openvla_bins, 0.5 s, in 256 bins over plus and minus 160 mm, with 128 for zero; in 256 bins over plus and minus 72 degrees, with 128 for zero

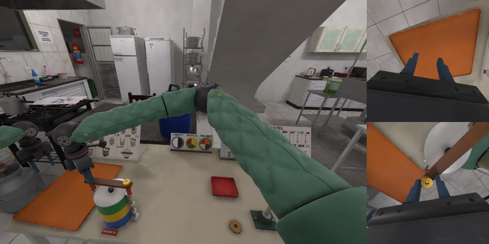R -392 228 570, -1 89 45, 76 30 -57, 37. L -705 227 704, -1 89 45, 59 -36 73, 48. Base. Camera 710, 1 -89 -46

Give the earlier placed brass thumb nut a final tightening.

130 103 115 128 127 127 85 128 128 128 128 128 128 111 128 128 128
